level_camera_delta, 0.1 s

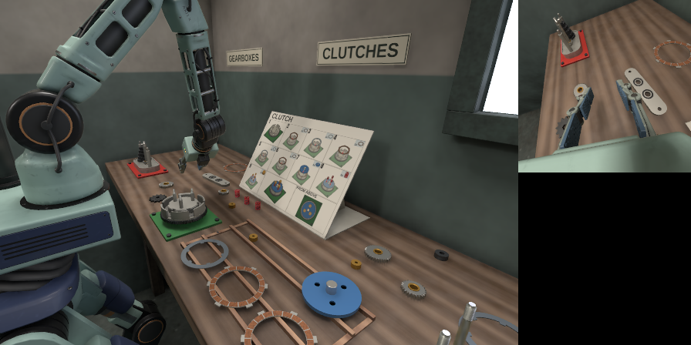R -243 334 948, -38 64 66, 87 1 50, 54. Base. Camera 417, 0 35 94, 100 0 0

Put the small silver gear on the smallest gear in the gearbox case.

R545505470502503501500 B500500500
